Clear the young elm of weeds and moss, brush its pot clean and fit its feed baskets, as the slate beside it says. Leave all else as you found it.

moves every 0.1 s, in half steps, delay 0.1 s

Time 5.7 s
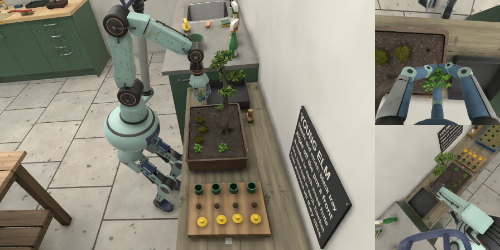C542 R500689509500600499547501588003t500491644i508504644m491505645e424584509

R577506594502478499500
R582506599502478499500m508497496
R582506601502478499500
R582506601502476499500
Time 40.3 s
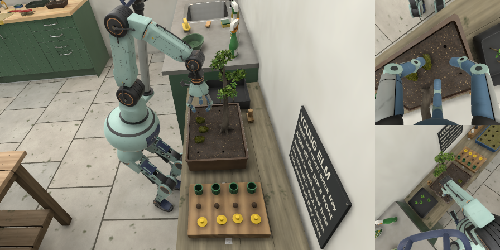C542 R494690486501600501589499546057t500463647i532518647m468518647e422584509

R486502475
R497500493
hold
hold
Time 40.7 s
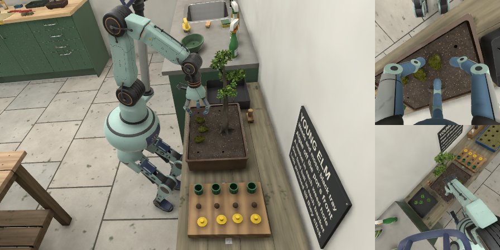C542 R492690483500600500589500546057t500463647i532518647m468518647e421584510

R503506496499508498500
R504514494500516496500
R505522491500520496500
R506526489500522496500
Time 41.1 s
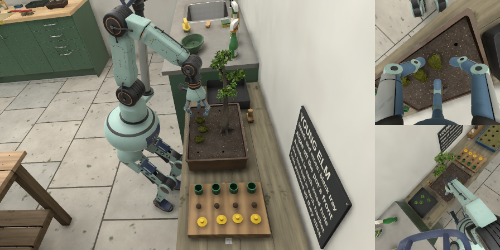C542 R493693482502600500593498537057t500463647i532518647m468518647e423584509

R506528489500522496500
R504530494500516496500
R501534497
R500534500
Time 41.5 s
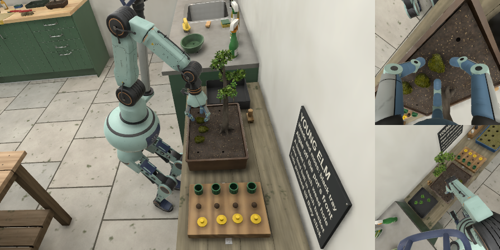C542 R494700480505600499597495526057t500463647i532518647m468518647e426585508

R500520500500502500500
R500506500
hold
Rt500506500i494497500m506497500
Rt500512500i489494500m511494500
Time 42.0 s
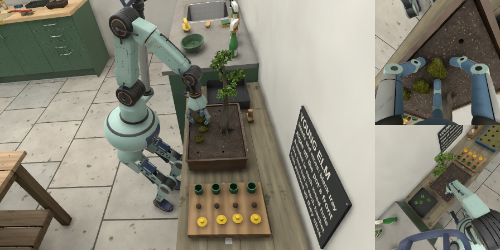C542 R494702480505600499597496525057t500463647i532518647m469518647e428585507

Rt500512500
Rt500504499i495497499m505497499
Rt500507497i490495496m509495496
Rt500510497i488493495m512493495
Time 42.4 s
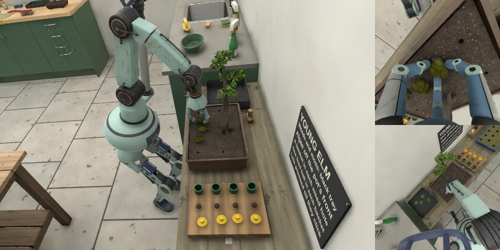C542 R494702480505600499597496525035t500474646i522513646m478512646e428585507

hold
hold
hold
Rt500502500i497499500m502499500
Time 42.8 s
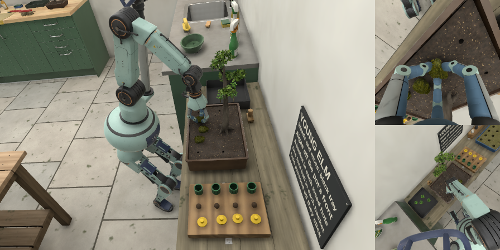C542 R494702480505600499597495525019t500482645i515508644m486508644e428585507

Rt500500501i499500501m500500501
R500496500t500499500i501501501m499501501
R497478499499500498500m500500501
R494460501500498496500t500501500
R486454509499496494500t500501500i499500500m500500501
R486458518499494494500
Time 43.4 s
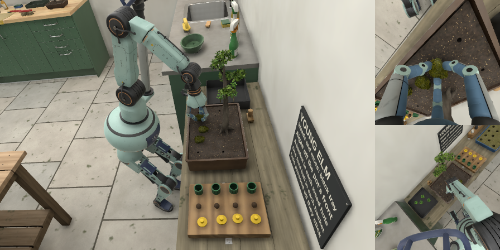C542 R493696481507600499596493526023t500480646i517509646m483510646e421584510

R497476537500486500500i499500500
R516492557500476504500t500500501i499500500
R534502581498464505500m501499499
R543506601498456505500
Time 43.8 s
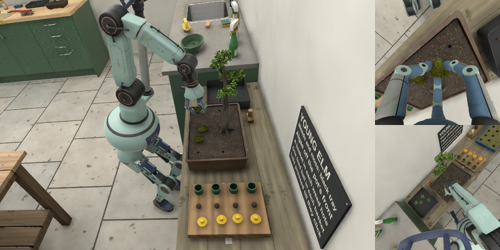C542 R494692491507600499592494539025t500479647i518510646m482510647e419583510

R549506614499452503500t500502499
R551506618501450502500
R552506621501448502500
R554506620501448502500
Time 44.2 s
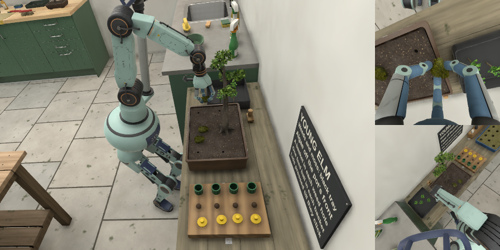C542 R504693515505600500572497570025t500480647i518510646m482510646e429585510

R555506622501448502500
R553506619500448504500
R552508619500448504500
R552510615501450502500
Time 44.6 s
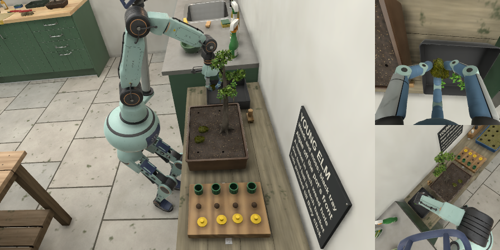C542 R516694541501600500540500592025t500480646i518510646m482510646e445591517

R547516606501454502500
R539526588501464502500
R525552559502476499500
R514576535502484499500
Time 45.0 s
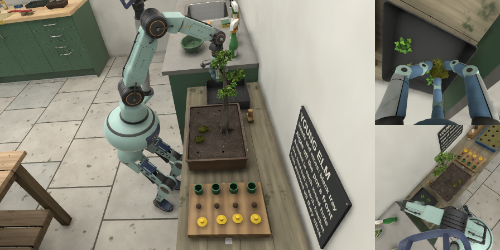C542 R525699563500600499510501600025t500480646i518510646m482510646e458598527

R507582514
R504578503
R499564498
R499546498i499499500
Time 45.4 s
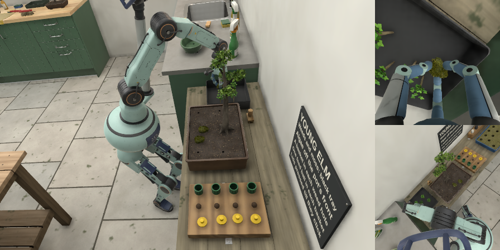C542 R526716565500600500505500600025t500480646i518510646m482510646e465604531

R499524498t500498500i502501500m499501500
R500506500t500492500i506503500m494504500
Rt500489500i509505500m491505500
R500500500t500491500i508505500m491505500
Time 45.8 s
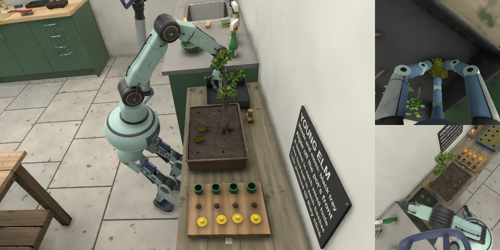C542 R526721565500600500505500600033t500475647i521512647m479512647e466605531

Ri505503500m495503500
hold
hold
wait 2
R500478500
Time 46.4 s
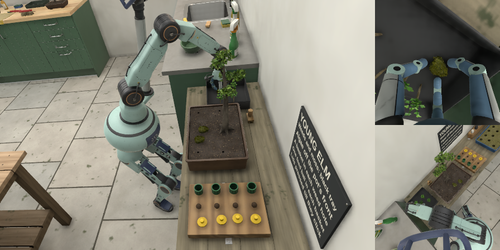C542 R526721565500600500505500600048t500468647i527516647m473516647e466605531

R500452500
R500426500
R500406500
R498400496
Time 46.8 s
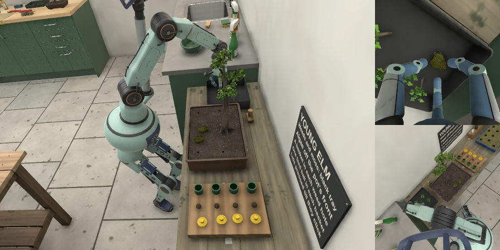C542 R526708565500600500505500600048t500468647i528516647m473516647e460600529

R494408487500504500500t500495500i504502500m496502500
R487430467500510500500
R476456445500516500500
R464478419500524500500t500499500m498501500
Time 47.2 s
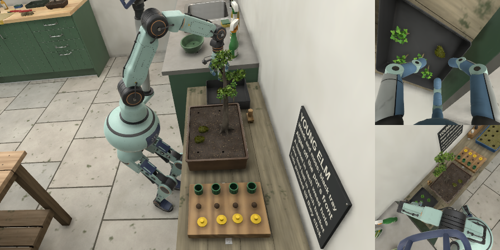C542 R524691560501600500510500600055t500464647i530518647m470517647e451594523

R455494400501530497500
R450500389501532497500
R449502387499534498500
R449502387499534498500
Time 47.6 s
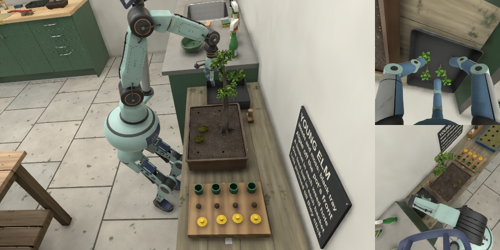C542 R514689538503600501532498595057t500463647i531518647m469518647e436587513

R448502385499534498500
R448502385499534498500
R448502381499536498500
R453502381499536498500
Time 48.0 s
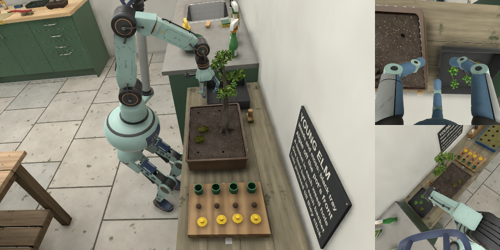C542 R503689513505600501556496583057t500463647i531518647m468518647e422584509

R460502382499536498500
R471502377501536497500
R486502376501536497500
R499502381499534498500
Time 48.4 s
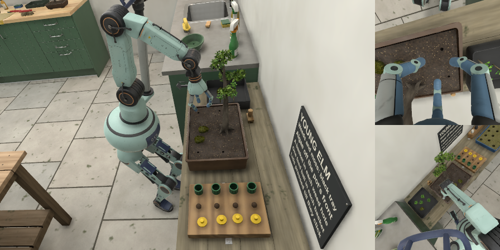C542 R495690487508600501576493565057t500463647i531518647m468518647e420583510

R510500394499530498500
R515500418498522496500
R513500443498516496500
R508500470499510498500
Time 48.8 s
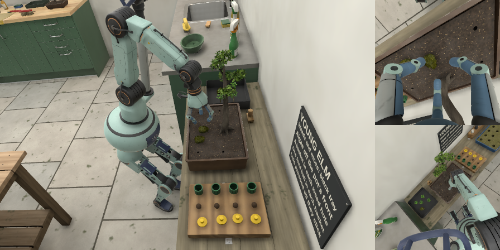C542 R497690466510599500587491548057t500463647i531518647m468518647e427585507

hold
hold
hold
hold
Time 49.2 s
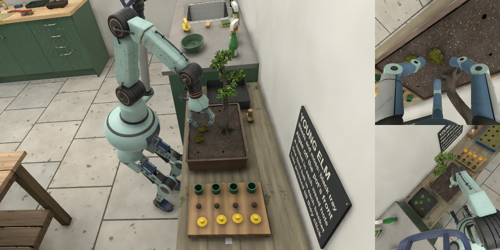C542 R497690464511599500589491545057t500463647i531518647m468518647e427585506

R502518499500500504500
R500534500500498509500
R500542500
R500542500500500504500
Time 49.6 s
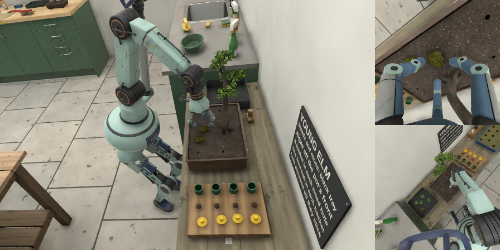C542 R497695464507600499588494546057t500463647i531518647m468518647e431587504

R500538500
R500532500501500502500
R498518501
hold
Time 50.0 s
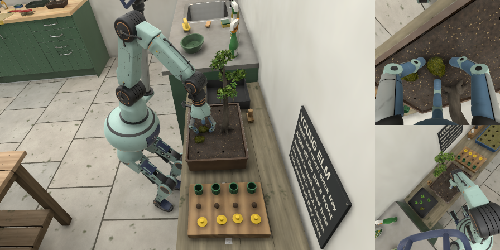C542 R497702464505600500589496546057t500463647i531518647m468518647e435588501

R501500502
Rt500506500i495497500m505497500
Rt500512500i489494500m510494500
Rt500512500m510494500
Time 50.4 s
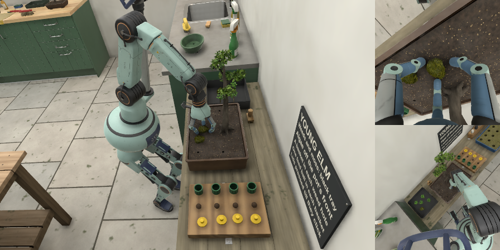C542 R497702464505600500589496546052t500467647i529517647m470517647e435588501

Rt500503499i495497499m505497499
Rt500507498i491495497m510495497
Rt500509497i488493495m512493495
hold
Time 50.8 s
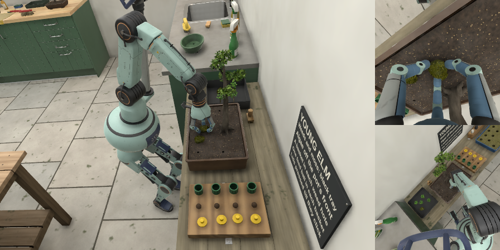C542 R497702464505600500589496546030t500476646i520511645m480511645e435588501

Rt500507498
Rt500504499i495497499m505498499
Rt500502500i498499500m502499500
Rt500500501i499500501m500500501
R500498500t500500501i500501501m499500501
R497480499499500498500
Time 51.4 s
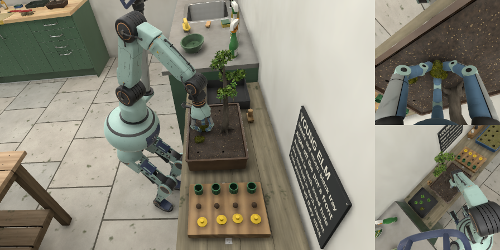C542 R497702464505600500589496546021t500480646i516509645m484509645e435588502

R494460501500500496500t500501500
R486454507500500491500m501500500
R479458516500498491500t500501500i499499500m501500500
R481472540498492496500
